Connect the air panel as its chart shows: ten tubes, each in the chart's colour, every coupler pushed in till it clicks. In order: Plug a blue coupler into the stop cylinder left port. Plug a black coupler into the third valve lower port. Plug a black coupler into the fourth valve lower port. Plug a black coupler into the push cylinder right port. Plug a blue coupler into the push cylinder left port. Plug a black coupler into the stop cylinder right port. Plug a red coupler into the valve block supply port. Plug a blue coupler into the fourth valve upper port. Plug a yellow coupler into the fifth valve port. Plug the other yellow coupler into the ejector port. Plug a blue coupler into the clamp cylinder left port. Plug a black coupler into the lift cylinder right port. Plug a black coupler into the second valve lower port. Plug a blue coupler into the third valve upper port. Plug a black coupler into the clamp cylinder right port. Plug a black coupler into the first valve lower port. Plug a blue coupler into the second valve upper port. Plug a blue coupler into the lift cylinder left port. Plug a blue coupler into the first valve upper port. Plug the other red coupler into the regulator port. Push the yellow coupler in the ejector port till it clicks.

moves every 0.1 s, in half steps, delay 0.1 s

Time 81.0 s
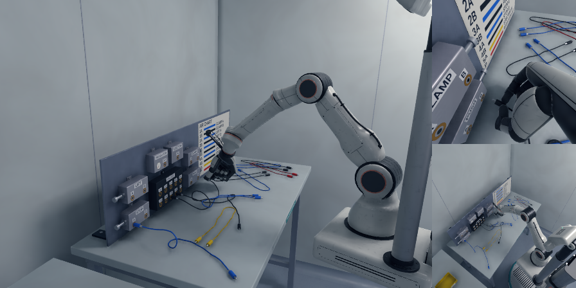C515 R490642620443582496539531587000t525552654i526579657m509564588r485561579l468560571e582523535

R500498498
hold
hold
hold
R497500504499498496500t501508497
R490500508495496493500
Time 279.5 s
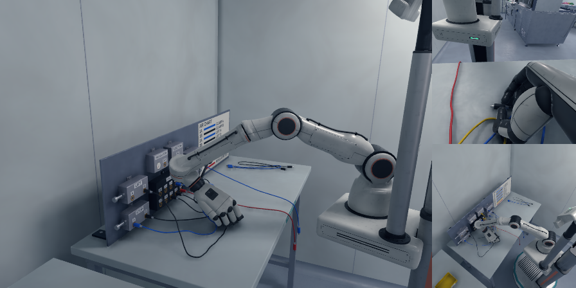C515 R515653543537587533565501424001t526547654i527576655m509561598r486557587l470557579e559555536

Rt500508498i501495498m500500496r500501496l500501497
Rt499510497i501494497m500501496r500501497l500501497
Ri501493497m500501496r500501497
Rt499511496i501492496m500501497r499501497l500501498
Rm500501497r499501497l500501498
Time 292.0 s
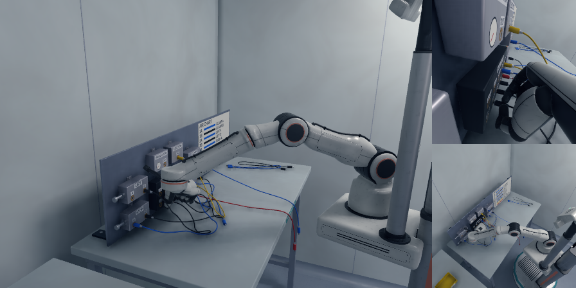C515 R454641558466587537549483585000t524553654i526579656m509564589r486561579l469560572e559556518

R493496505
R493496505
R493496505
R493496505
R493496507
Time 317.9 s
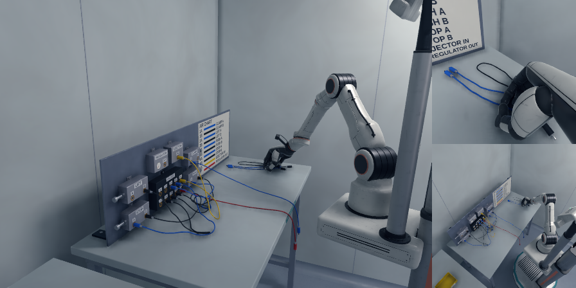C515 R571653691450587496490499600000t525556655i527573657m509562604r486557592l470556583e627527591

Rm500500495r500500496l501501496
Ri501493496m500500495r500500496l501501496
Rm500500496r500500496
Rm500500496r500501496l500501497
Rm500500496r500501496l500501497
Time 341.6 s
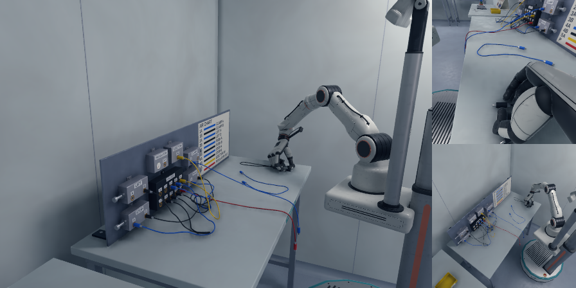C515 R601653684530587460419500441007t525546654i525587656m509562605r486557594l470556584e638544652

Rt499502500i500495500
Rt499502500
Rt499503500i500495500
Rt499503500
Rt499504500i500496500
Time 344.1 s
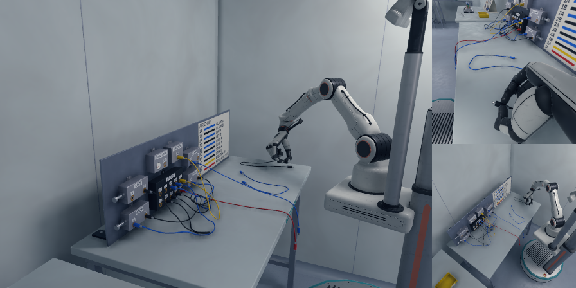C515 R592635679521587456410500456000t524551655i526578657m509564588r486561579l469560572e640531643

R435404464499542506500t501512495i502489494l501499500
R432404462499546506500t502514494i503487493
R430410459497546506500t502515492i503485491
R420416456497550508500t502517491i503484490
R416424455498554510500i503483489
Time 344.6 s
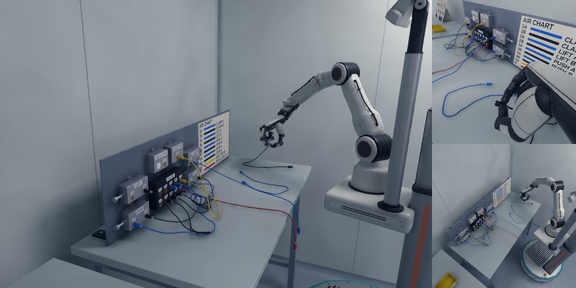C515 R571611669497587451400496498000t525552655i526578657m509564589r486561579l469559572e646513622

R415436453498556512500
R413448450496558511500t501517491
R412464448496560511500
R414476449496558511500
R417488449496558511500
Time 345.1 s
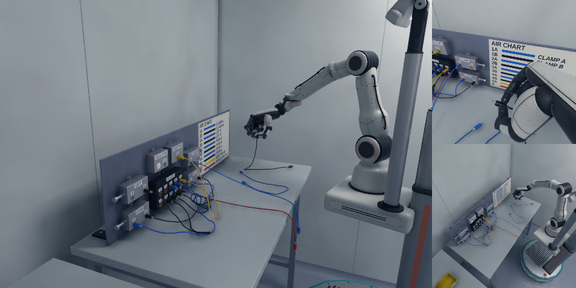C515 R545598656464583458414488549000t525552655i527578657m509564589r486561579l469559572e653503597

R421494450494560509500
R425502451493558505500
R431504454492556501500
R435508452490556498500
R440510449490554496500
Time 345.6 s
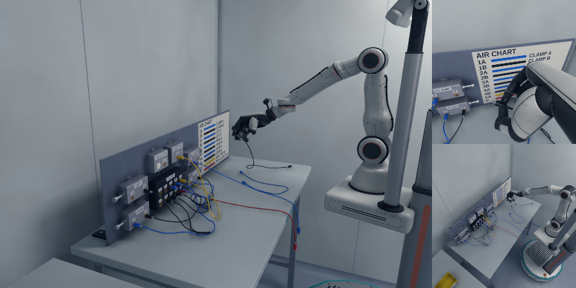C515 R523599644443579476452492587000t525552655i527577657m509564589r486561579l469559572e655501587

R440510449487554496500
R438510447483554495500
R439518445479554492500
R442522445477552492500
R446524446475548492500
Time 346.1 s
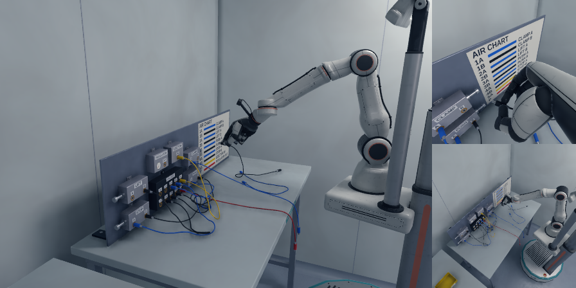C515 R506603630440579493502510599000t525552655i527577657m509564589r486561579l469559572e639504585

R450526447473544491500
R455524454475538494500
R462522463479532494500
R468526476485522495500
R468534486489514496500
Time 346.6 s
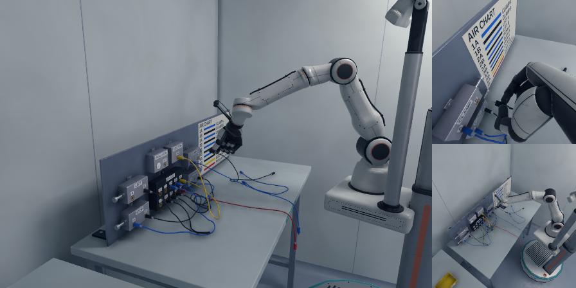C515 R495610619443582497536529589000t525552655i527578657m509564589r486561579l469559572e620513584

R472536497494506499500t500517491
R477532506
R489520506
hold
Rt500516492
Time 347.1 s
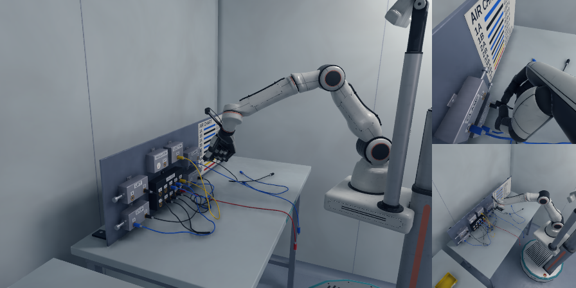C515 R489617619443582496539531587000t524552655i527578657m509564589r486561579l469559572e613518584

Rt499512494i502487492m500500499
Rt498507497i501491495l500501500
hold
hold
R504496503l501499500
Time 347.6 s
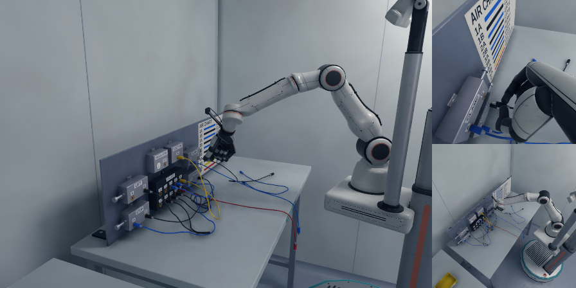C515 R489617619443582496539531587000t522551655i526578657m509564588r486561579l468560572e613518584

hold
hold
hold
R499498504498504498500
R492498509497508495500
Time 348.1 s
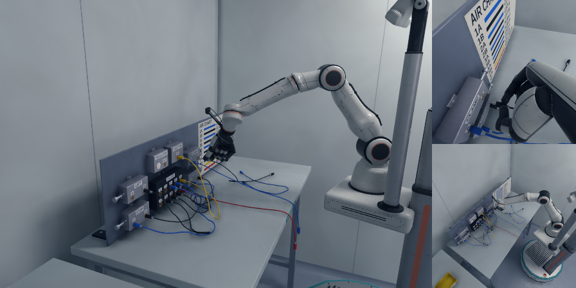C515 R489617620444583497540531586000t522551655i526578657m509564588r486561579l469559572e612518584

R488500512497510493500
R486500512497512493500t500510496i502489494m500500501l500500501
R488500510497510495500t501511495i503488493
R490498508499508496500t501513493i503486491
R495498507t501515492i503484490
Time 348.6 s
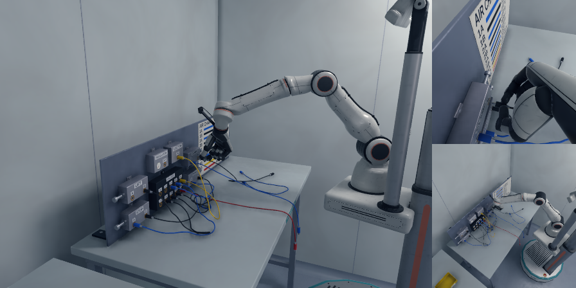C515 R486617623449586500550530581000t523552655i527577657m509564589r486561579l468559572e605524586

R495498503t500511495i502488493m500500499l501500500
R497498504t499508496i501490494l501500499
R497496504i500492495
R500496502
R500494502t501508497m500500501
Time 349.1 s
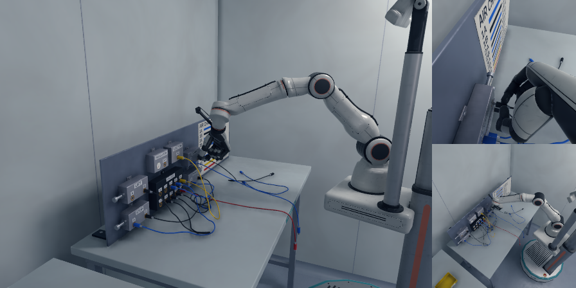C515 R484618624449586500551530581000t522552655i527578657m509564588r486561579l469559571e603526586

hold
Rt501509496i501489494l500500501
Rt502511495i502488493
Rt502513494i502486491
Rt502511495i502488492l501500500
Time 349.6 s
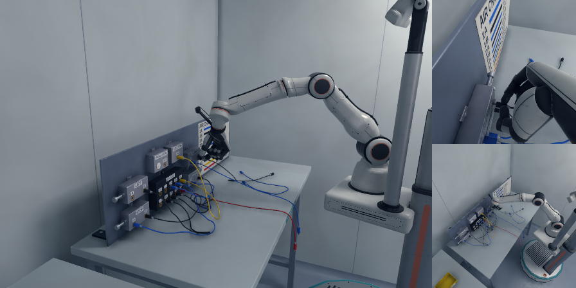C515 R484617624449586500550530581000t521552655i526578657m509564589r486561579l468559572e603526586

Rt503513494i503486491
Rt502508496i502490494m500500499
R500496502
R498494502t502510495i501489493
R498494502t502512495i502487492
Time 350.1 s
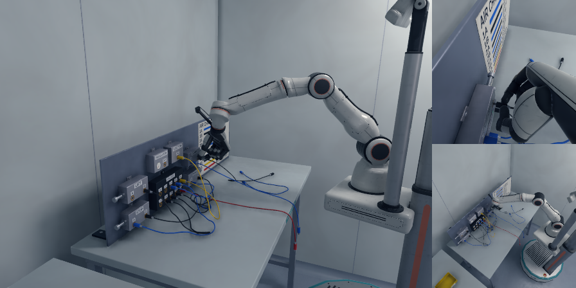C515 R484617624449586500550530581000t521551654i526578657m509564588r486561579l469560572e603526586

R496494501t503514494i503485491m500500501
Rt503515493i504483490
R495494503t503517492i504482488
R495494503
R493494503
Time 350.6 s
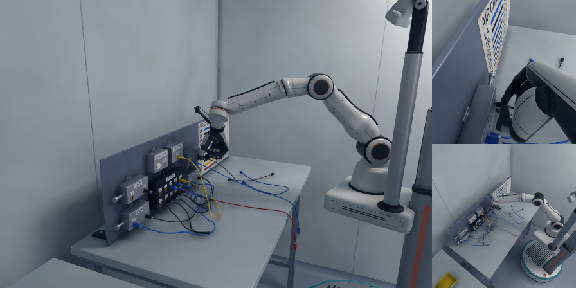C515 R483617624449586500551530581000t521552654i526578657m509564589r486561579l469560572e603526586

hold
R493494503
R493494503
R491494503
R491494505
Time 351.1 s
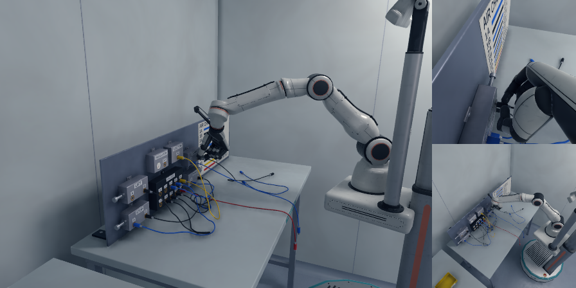C515 R483617624449586500551530581000t520553654i526578657m509564589r486561579l469560572e602527586

R491494505
R489494504
hold
R491496503
Rt506516493
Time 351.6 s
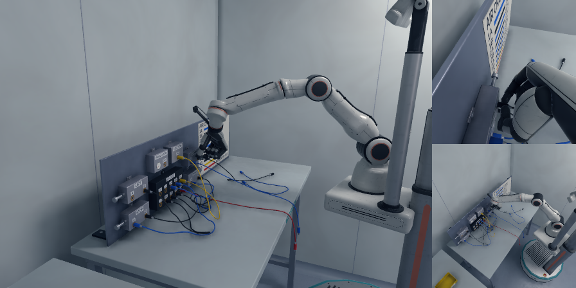C515 R481617625449586500551530581000t519553654i526578657m509564589r486561579l469560572e601528586

hold
hold
R498496502t505511495i503486492
R502498500500500500500t501503499i501496498
R502498500t500499500i500501500
Rt499498500i499502500
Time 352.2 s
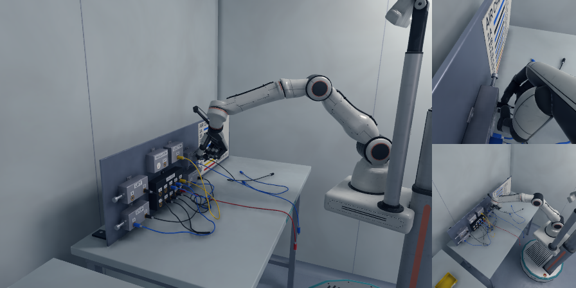C515 R482617625449586500551530581000t519552654i526579657m509564589r486561579l469560572e601528586

Rt500498500i499502500
R506498499t500497500i499502500
R513494498t501494500i499508500m500499503r500499502l500499502
R519486495t503492500i499510499m500498509r500498506l501498505
R532480491t504495500m500497511r500495507l502496506
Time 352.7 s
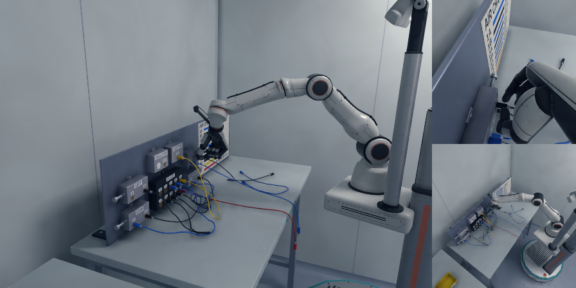C515 R483616624449586500551530581008t520545654i525587657m509563593r486560581l468558574e603526586

R540478491i500503500m500499510r500498508l501498507
R529484495t502500501m500500507
Rr500500506l500500505
Rr500500503l501500502
R502498500m499500501r500500503l501500502
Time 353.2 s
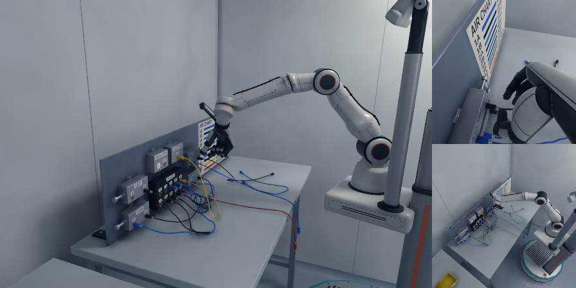C515 R488613623449586500551530581011t524543655i525591657m509561604r486557592l469556583e608522585

Rr500500502l501500502
hold
hold
R502496498
hold
hold
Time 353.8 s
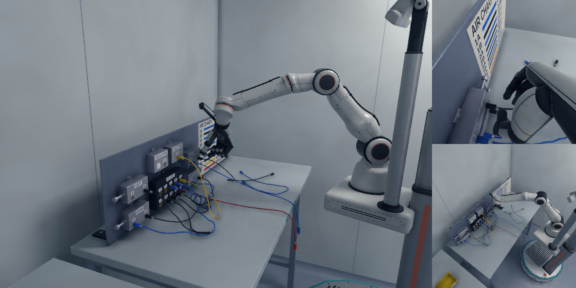C515 R488613623449586500551530581011t524543655i525591657m508561605r486557594l470556585e608522585

hold
R517486497
R530478491
R542476491500506500500
R551484497501514496500
R557496510503522492500
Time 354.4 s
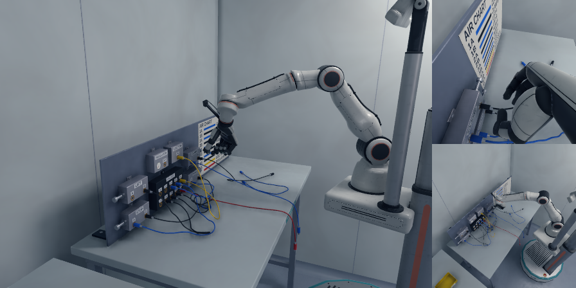C515 R495609621449586502553530579011t524543655i525591657m508561605r486557594l470556585e614517584

R559512522504532490500
R570524532504542490500
R580530540504550489500
R588532544504556487500
R589538546507558485500
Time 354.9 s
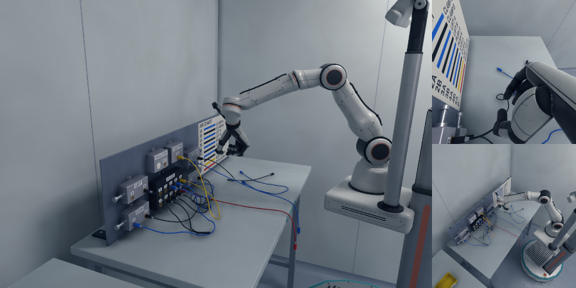C515 R514614630460589521580523555011t524543655i525591657m508561605r486557594l470556585e613518586

R592540544507558485500
R591542546507560485500
R591542546507560485500
R593546547506560487500
R592544544506558487500
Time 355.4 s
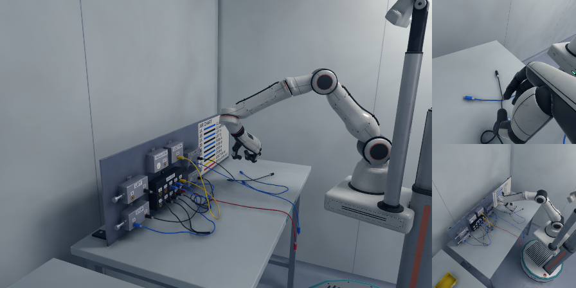C515 R540625644489590541599510505011t524543655i525591657m508561605r486557594l470556585e607524594

R588542544506556487500
R582540541504554489500
R573536535504548490500
R560530529505538493500
R549530523503528494500
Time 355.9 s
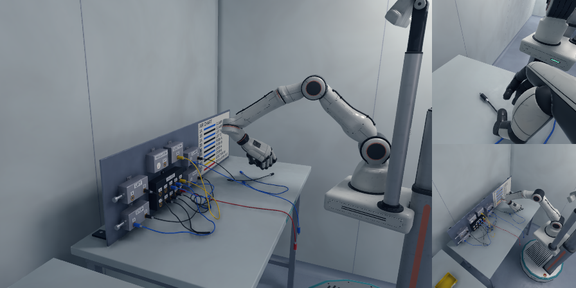C515 R563636655519588544591502458011t524543655i525591657m508561605r486557594l470556585e603531605

R532530514503518496500
R517528507502510498500
R508516501
hold
R504498501
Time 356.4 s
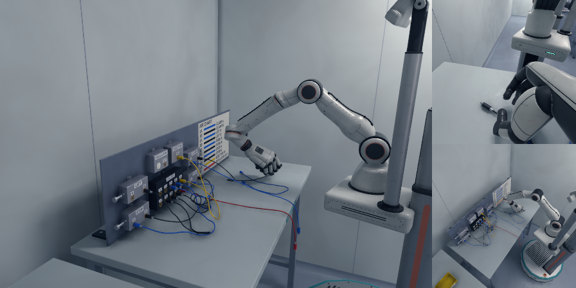C515 R569642657526586543585501447011t524543655i525591657m508561605r486557594l470556585e602534609

hold
R504498503
R511500516
R521506530500498500500
R526514537
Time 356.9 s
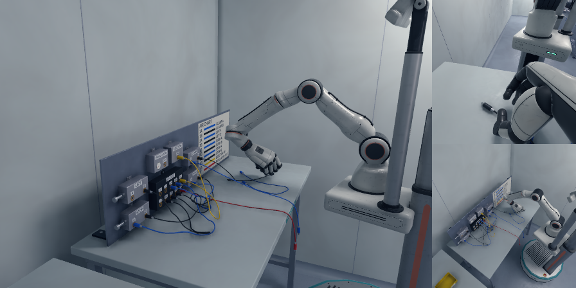C515 R571643660526586543585501448011t524543655i525591657m508561605r486557594l470556585e603534610

R523520530500496500500
R516524523500496500500
R512526514
R505524505500498500500
R504522501
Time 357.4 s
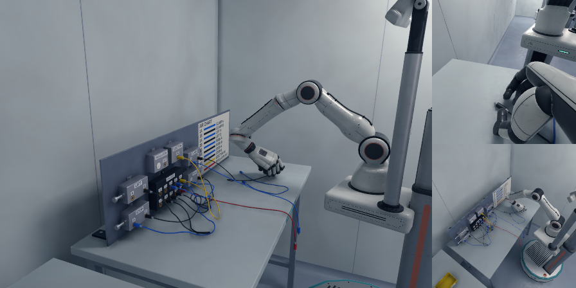C515 R575649667525586543586500449011t524543655i525591657m508561605r486557594l470556585e602536614

R502516498
R502512498t500503500i500497500
R502506500t500505500i500494500
Rt500504500
Rt500503500i501495500
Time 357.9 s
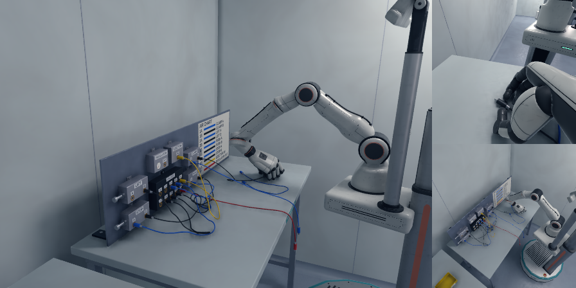C515 R575653667525586544587500450006t525547655i525587657m508561605r486557594l470556585e601537614

Ri501495500
Rt499502500i500495500
Rt499503500i500495500
Rt499503500i500495500
Rt500500499i500499499
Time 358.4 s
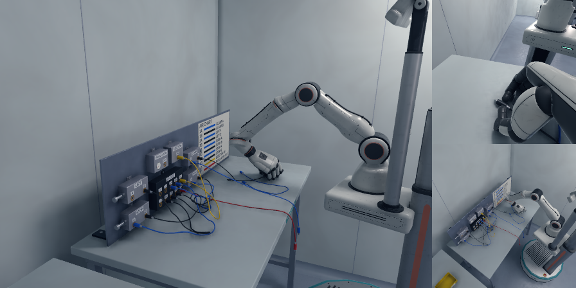C515 R575653667525586544587501450000t525549655i526581657m508561605r486557594l470556585e601537614

Rt500503498i501496497m500501498r500500497l500500498
Rt500507497i501493496m501500495r500500496l501500496
Rr500500496
R502500498t500508497i501493497m500500495r500500496l501501496
Rm500500496r500500496l501501496
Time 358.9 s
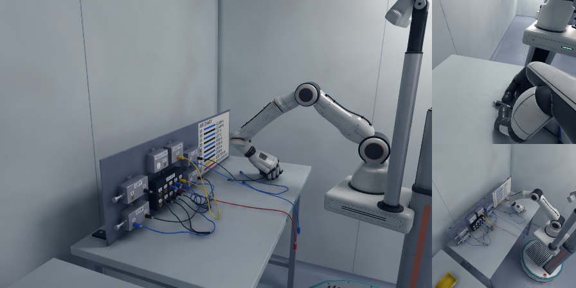C515 R575653667525586544587500450000t525551653i526578655m509561600r486557590l470556581e601537614

Ri501493497m500500496r500501496
Rm500500496r500501496l500501497
Rt501507498m500500496r499501496l500501497
Rm500500496r499501496l500501497
Rm500501496r499501497l500501497
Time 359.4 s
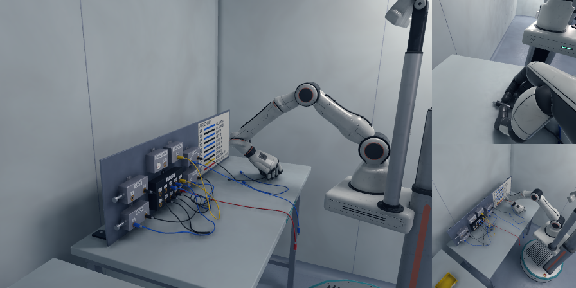C515 R575653667525586544587500450000t525551653i526578656m509562593r486558583l470558575e601537614

hold
Rm500502498r500502498l500501498
R504498499t502509497i502491496l500501499
R504488499t502515493i503486492m500501500r500502499
R503472496500498500500t502514494i503487493
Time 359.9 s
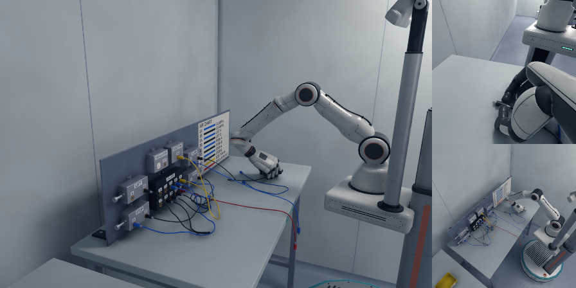C515 R575652666525587544587500450000t525552654i527578656m509564589r486560580l469560572e602537614

R501450492502494498500t501511496i501490495m500500499r499501499
R501432484503488496500t501507497i500492497
R503416472505482495500t502508497i501491496
R503400462507476493500t502510496i502490495
R503388458509472493500t502512494i502488493
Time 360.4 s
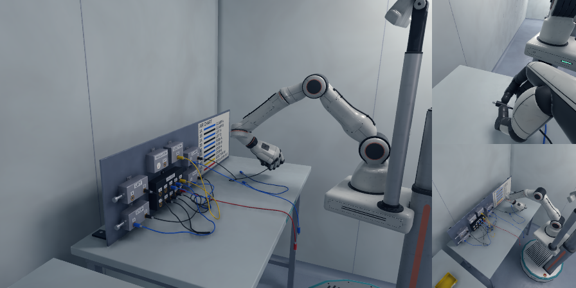C515 R575632661520584550593499464000t524552654i527578657m509564588r485561579l469560572e609524604

R501384458512468492500t503514493i502487492m500500501
R501380460514466492500t503516492i503485491
R501380462514468492500t503518491i503484490
R502392468511472494500
R500410474507476493500t503517491
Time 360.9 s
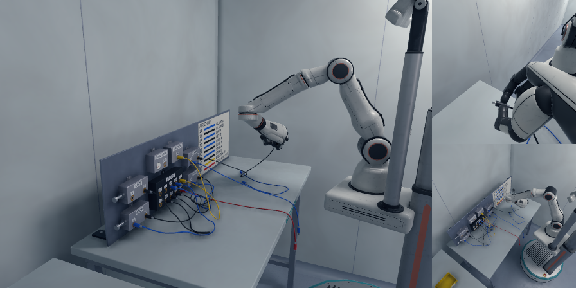C515 R574600651506578562600497494000t524552655i535577657m509564589r485561579l469560572e628509589

R499428480505480495500t504518490i495484489
R500448486503486496500
R503472492
R502490498500498498500
Rt507517491i503484490
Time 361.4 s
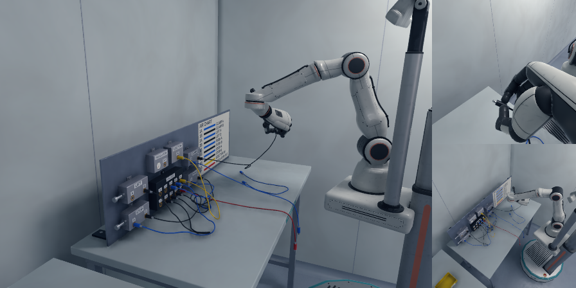C515 R573589647500577563600495506000t523552654i527578657m509564589r485561579l469560572e635506586

Rt506513493i502488493m500500499r500501499
R502498500502502500500t505509496i501492496m500501498l500500499
Rt504508497i501493497m500501499
hold
Rl501500501 B499504500
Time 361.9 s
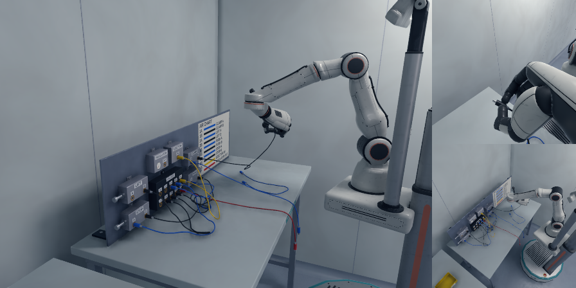C515 R573589647501577564600494506000t526551655i526578657m509565588r485561579l468560571e635506586

B496512500
B493522500
B491532500
B489540500
B486547500
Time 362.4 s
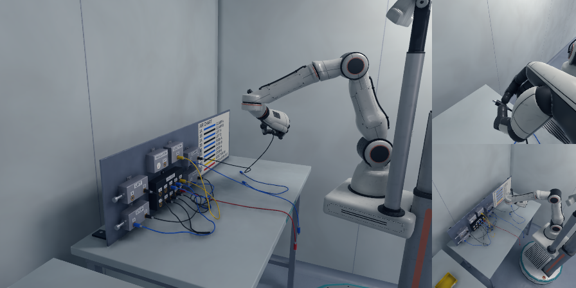C515 R567589635501577564600495506000t526552655i526578657m509565588r485562579l468560572e629506573

B484552500
B482558500
B482561500
B481564500
B481565500
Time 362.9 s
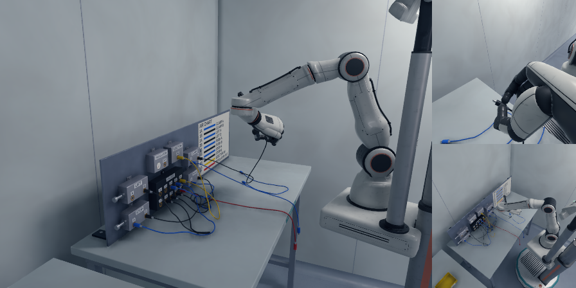C515 R553589604501577564600495506000t527552655i526578657m509565588r485562579l468560572e615506542

B481564500
B481562500
B482558500
B484555500
B486548500
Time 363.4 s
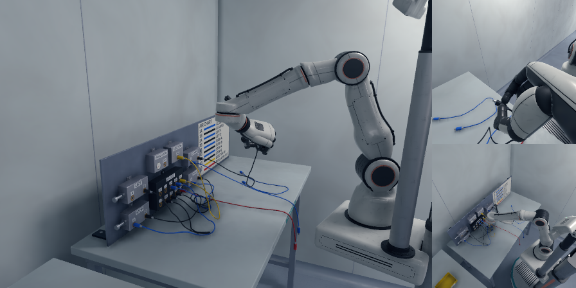C515 R538589573501577564600494506000t527552655i526578657m509565588r485562579l468560572e600506511

B488540500
B490533500
Rt500508496m500499501 B493524500
B495515500
hold
